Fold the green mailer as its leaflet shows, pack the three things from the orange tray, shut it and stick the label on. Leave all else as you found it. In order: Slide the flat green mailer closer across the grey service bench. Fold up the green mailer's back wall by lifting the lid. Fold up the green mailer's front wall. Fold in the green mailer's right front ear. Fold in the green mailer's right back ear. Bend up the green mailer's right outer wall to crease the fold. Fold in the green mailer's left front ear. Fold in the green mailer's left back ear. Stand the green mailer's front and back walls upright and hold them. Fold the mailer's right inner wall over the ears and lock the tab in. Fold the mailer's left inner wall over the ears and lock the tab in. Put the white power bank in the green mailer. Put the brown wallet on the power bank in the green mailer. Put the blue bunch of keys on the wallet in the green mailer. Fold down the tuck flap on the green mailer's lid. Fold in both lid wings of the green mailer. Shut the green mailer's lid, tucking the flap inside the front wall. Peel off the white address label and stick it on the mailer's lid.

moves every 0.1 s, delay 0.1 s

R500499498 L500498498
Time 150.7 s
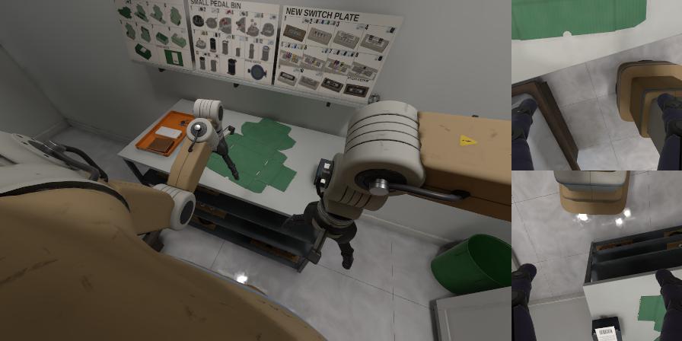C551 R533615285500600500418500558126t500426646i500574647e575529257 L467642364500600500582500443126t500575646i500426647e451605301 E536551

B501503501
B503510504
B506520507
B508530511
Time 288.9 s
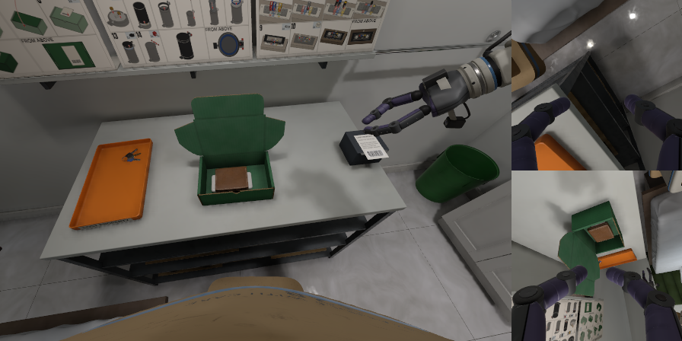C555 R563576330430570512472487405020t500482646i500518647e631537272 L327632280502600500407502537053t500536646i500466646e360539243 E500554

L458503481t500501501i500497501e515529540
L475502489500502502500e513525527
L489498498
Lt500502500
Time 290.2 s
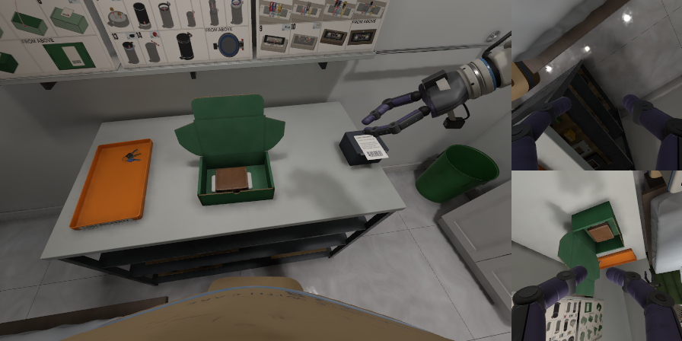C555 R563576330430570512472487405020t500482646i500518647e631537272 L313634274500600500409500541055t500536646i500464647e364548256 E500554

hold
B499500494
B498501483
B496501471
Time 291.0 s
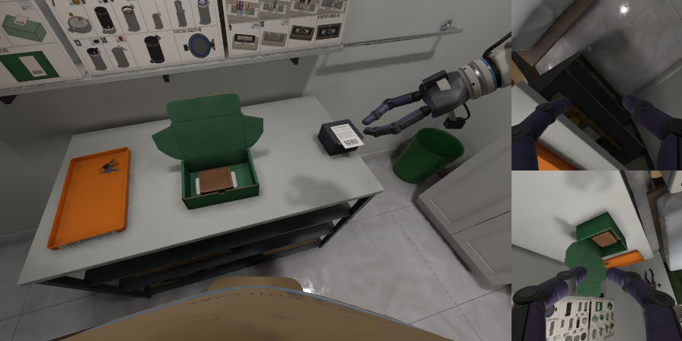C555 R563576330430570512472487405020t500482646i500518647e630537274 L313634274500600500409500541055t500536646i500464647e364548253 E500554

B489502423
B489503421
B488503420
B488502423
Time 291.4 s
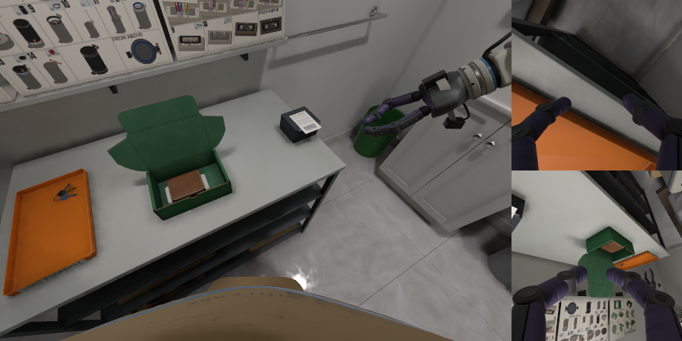C555 R563576330430570512472487405020t500482646i500518647e630537276 L313634274500600500409500541055t500536646i500464647e364548252 E500554

B489502426
B490502432
L501498499 B491502440
B492501451
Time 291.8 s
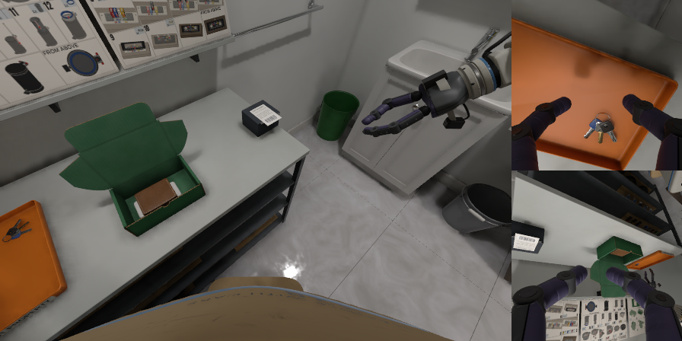C555 R563576330430570512472487405020t500482646i500518647e630537275 L313634274500600500409500541055t500536646i500464647e364548253 E500554

B494501462
B496501475
B498500487
hold
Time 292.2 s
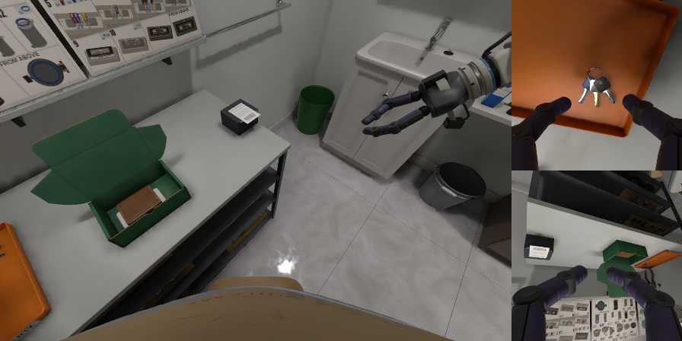C555 R563576330430570512472487405020t500482646i500518647e631537272 L313634274500600500409500541055t500536646i500464647e364548256 E500554

hold
hold
hold
B500500500 E505499
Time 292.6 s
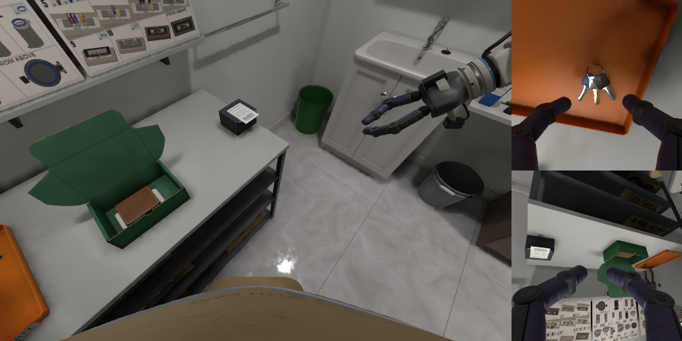C555 R563576330430570512472487405020t500482646i500518647e631537272 L313634274500600500409500541055t500536646i500464647e364548256 E500554

E523498
E552497
E587495
E617493
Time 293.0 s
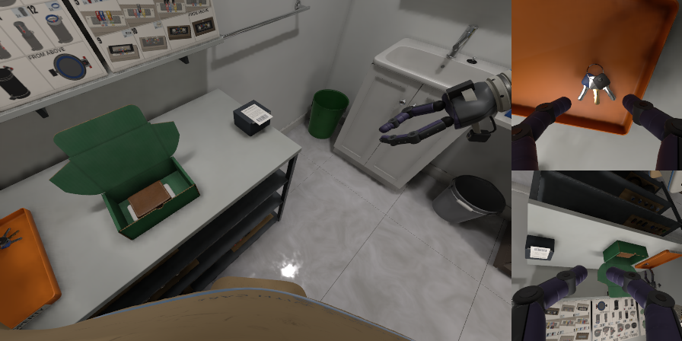C554 R574576322432570520460487409020t500482646i500518647e635537256 L320634296500600500415500552055t500536646i500464647e369548272 E507554

E638491
E649491
E645491
E630492
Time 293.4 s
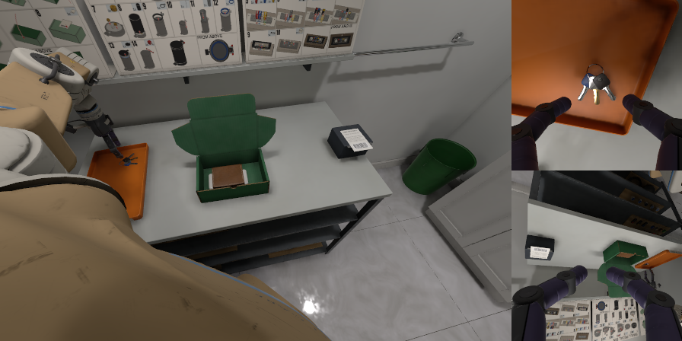C552 R614577267453570554418487445020t500482646i500518647e629538178 L386635383500600500456500590055t500536646i500464647e414549336 E539552

E605494
E570496
hold
hold
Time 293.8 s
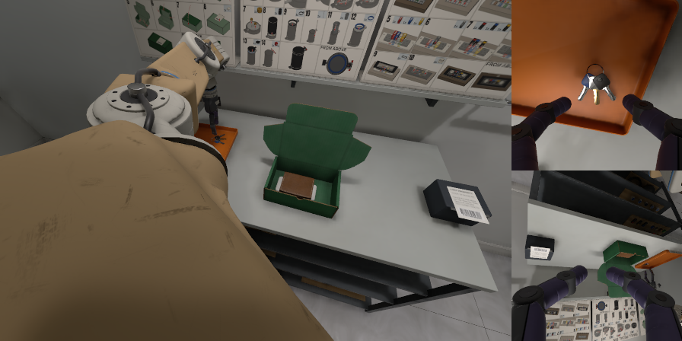C551 R620578216480570568402487484020t500482646i500518647e597538129 L461636416500600500498500600055t500536646i500464647e467550362 E564550

hold
hold
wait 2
L500500498
L501511498
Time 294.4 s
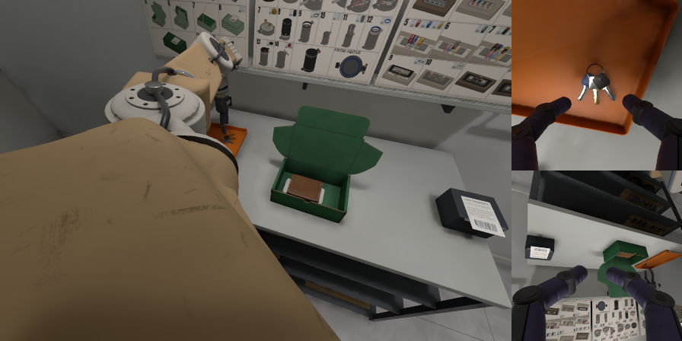C551 R620578212482570569402487487020t500482646i500518647e594538126 L467636418500600500501500600055t500536646i500464647e471550363 E566550

L502522499
L502523499
L501519499
L500514499
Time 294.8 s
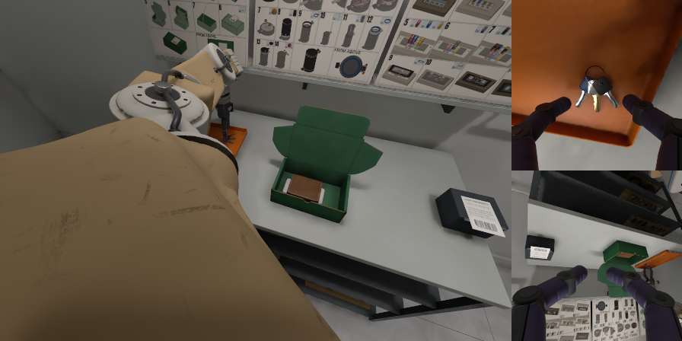C551 R620578212482570569402487487020t500482646i500518647e594538126 L468642418500600499501501600055t500536646i500464647e473555362 E566550

L499512498
L500507498
hold
hold
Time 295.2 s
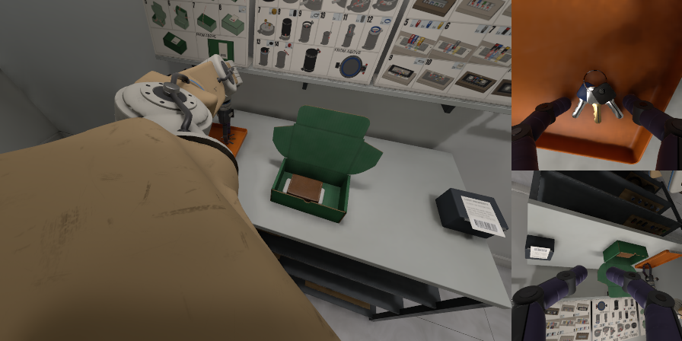C551 R620578212482570569402487487020t500482646i500518647e594538126 L468649417500600499501501600055t500536646i500464647e473560361 E566550

L499498499
hold
hold
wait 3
L499497498
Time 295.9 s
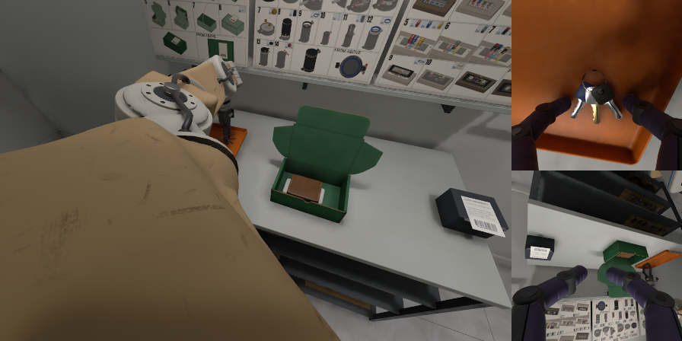C551 R620578212482570569402487487020t500482646i500518647e594538126 L468649418500600500501500600055t500536646i500464647e473560361 E566550

hold
hold
L499498499
hold
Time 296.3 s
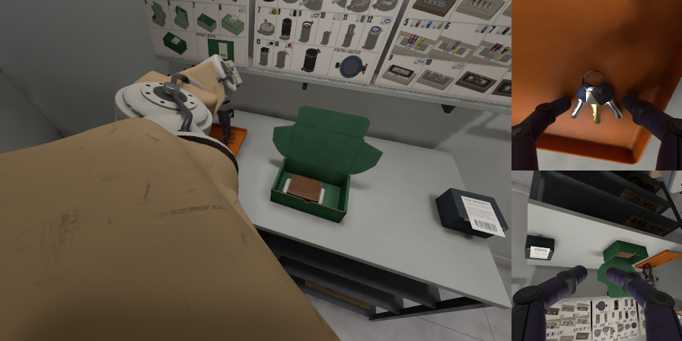C551 R620578212482570569402487487020t500482646i500518647e594538126 L468649418500600500501500600055t500536646i500464647e473559361 E566550

L499499498t500497500i500504500
L500500498t500494499i500509499
L500501498t500498500i500503500
L499501498i500499500
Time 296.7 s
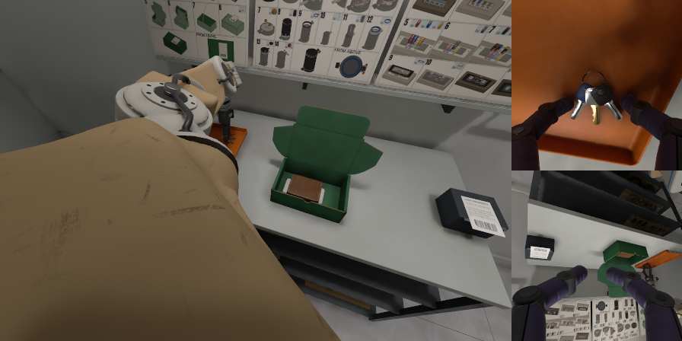C551 R620578212482570569402487487020t500482646i500518647e594538126 L468649418500600500501500600050t500534646i500467647e473560361 E566550

L500501498t500499500i500499500
L500501498
L500501498i500502500
Lt500495499i500507499
Lt500492499i500512498
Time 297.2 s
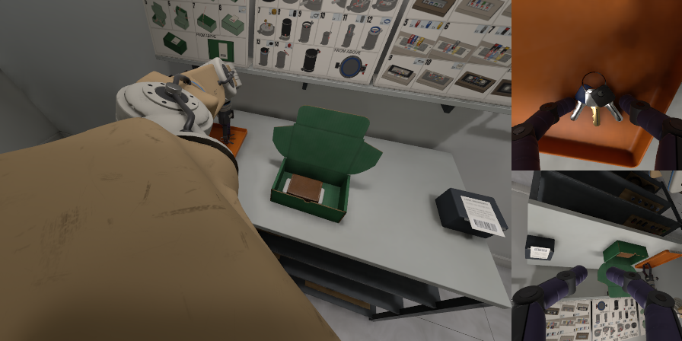C551 R620578212482570569402487487020t500482646i500518647e594538126 L468650418500600500501500600046t500532646i500469646e473561361 E566550

Lt500491499i500513498
L500501498t500492499i500512498
L500502498t500492499i500511498
Lt500492498i500512497
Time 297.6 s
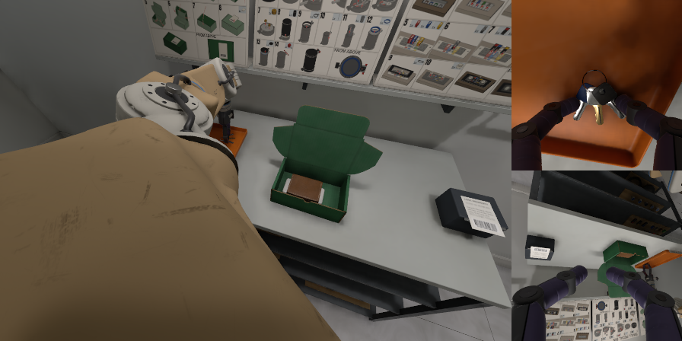C550 R620578212482570569402487487020t500482646i500518647e594538126 L468650418500600500501500600038t500528645i500474645e473561361 E566550

L500501498
L500501498500500500500
hold
L500502498
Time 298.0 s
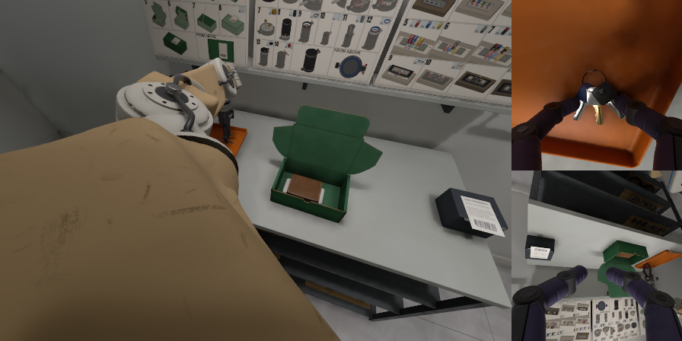C551 R620578212482570569402487487020t500482646i500518647e594538126 L468650418500600500500500600037t500528645i500474645e473561361 E566550

hold
hold
hold
L500496499
L500490498
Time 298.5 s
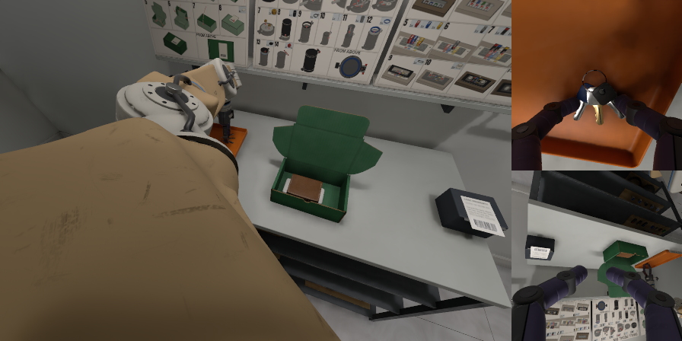C550 R620578212482570569402487487020t500482646i500518647e594538126 L468650418500600500500500600037t500528645i500474645e473561361 E566550

L500480497
L500474493t500496499i500507499
L505475481500499500500
L510478469499500500500t500495499i500508498
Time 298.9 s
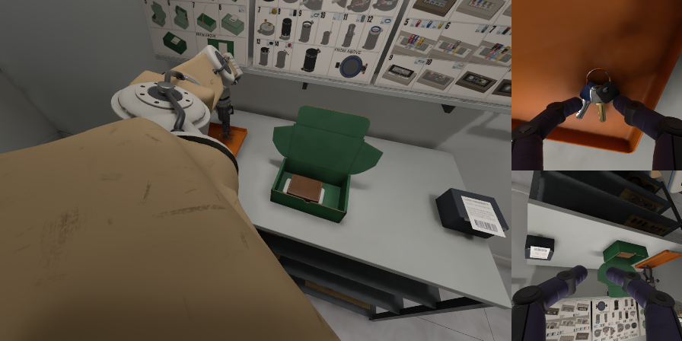C551 R620578212482570569402487487020t500482646i500518647e594538126 L468644417500600500500500600032t500526645i500477645e471554362 E566550

L516481460
L520485454t500494499i500508498
L521487453t500500502i500496503
L514492468499500500500t500502502i500497503
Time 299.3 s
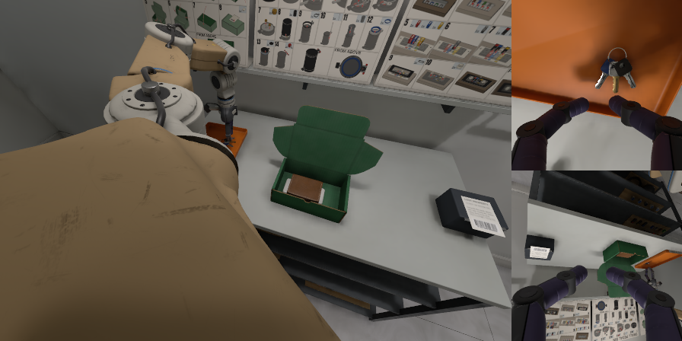C551 R620578212482570569402487487020t500482646i500518647e594538126 L475636403500600501501499600018t500520644i500485643e451543360 E566550

Li500493503
Lt500500501
L499499498
Li500499500
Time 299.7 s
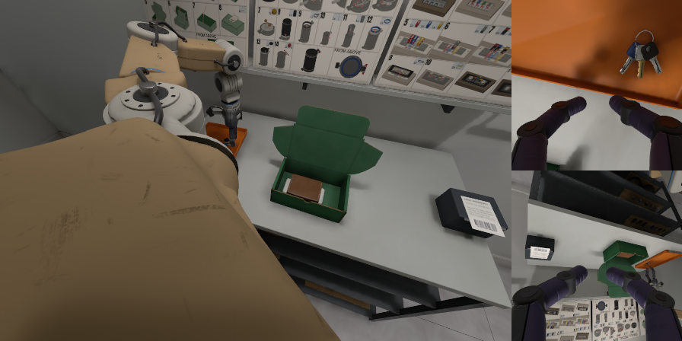C551 R620578212482570569402487487020t500482646i500518647e594538126 L478635395500600501501499600024t500522646i500480646e446543359 E566550

hold
Lt500502500i500498500
L496500506t500504500i500496500
L490501517t500502500i500498500
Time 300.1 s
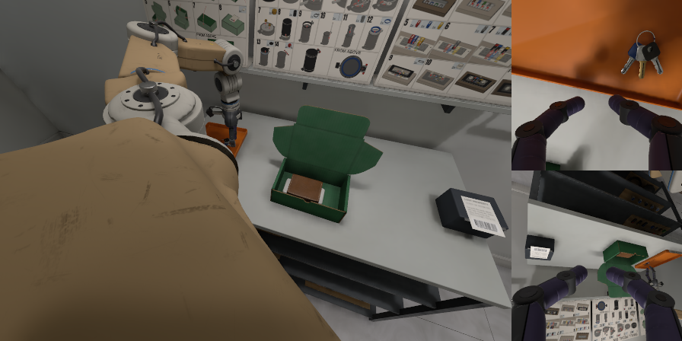C551 R620578212482570569402487487020t500482646i500518647e594538126 L478635395500600500501500600025t500521646i500479646e446543358 E566550

L487502524500501500500t500506500i500494500
L487503524t500502500i500498500
L487505522t500508500i500492500
L488506521t500502500i500498500
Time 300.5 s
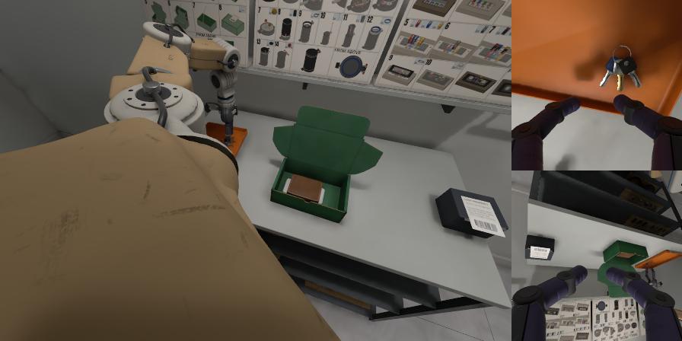C551 R620578212482570569402487487020t500482646i500518647e594538126 L473636405500600499502501600035t500527646i500474646e452544360 E566550

L490507518t500509500i500490500
L491508516i500493500
L494505510501501500500
L497501504
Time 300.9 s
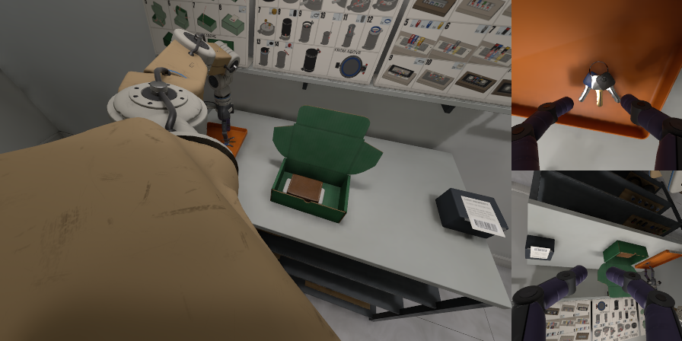C551 R620578212482570569402487487020t500482646i500518647e594538126 L469640412500600499502501600052t500535646i500466647e462548362 E566550

L499498501501500500500
L499498499
hold
L499506498
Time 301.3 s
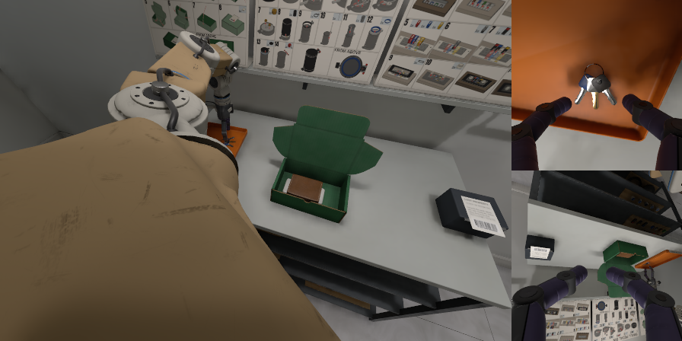C551 R620578212482570569402487487020t500482646i500518647e594538126 L469641413500600500502500600055t500536646i500465647e465549362 E566550

L499515499
L500519499
L500516498
L500509498
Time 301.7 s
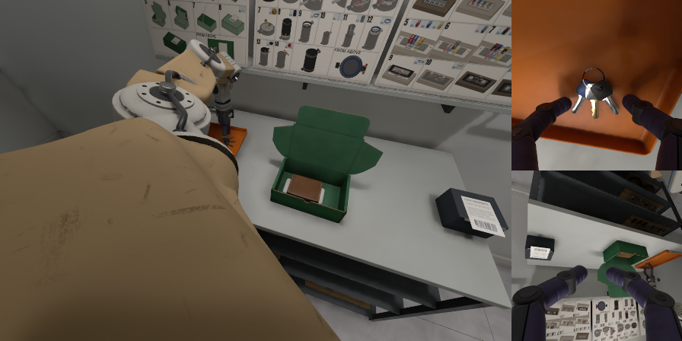C551 R620578212482570569402487487020t500482646i500518647e594538126 L469647413500600499502501600055t500536646i500465647e467553362 E566550

hold
L499499499
hold
hold
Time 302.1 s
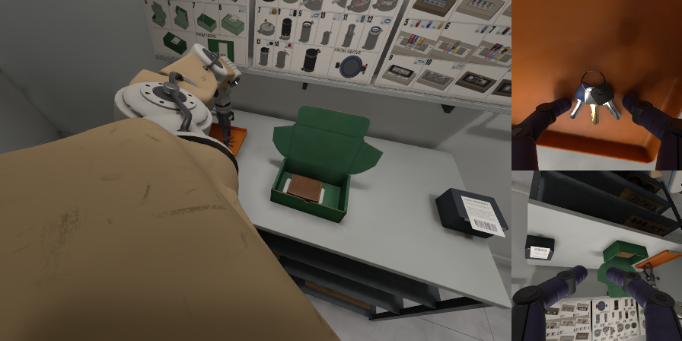C551 R620578212482570569402487487020t500482646i500518647e594538126 L469649413500600500502500600055t500536646i500465647e468555362 E566550

Lt500497500i500502500
L500499498t500496499i500505499
L500500498t500498500i500501500
L500500498i500501500
L499501498t500498500i500502500
L499501498i500504500
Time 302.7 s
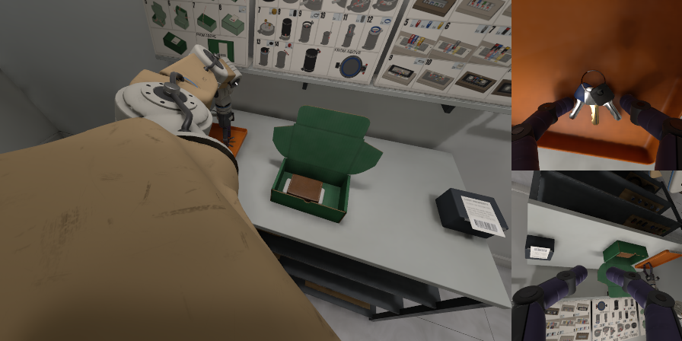C551 R620578212482570569402487487020t500482646i500518647e594538126 L469650413500600500502500600049t500533646i500467646e468555362 E566550

Lt500494499i500509499
Lt500490498i500514497
L499501499
Lt500491499i500511498
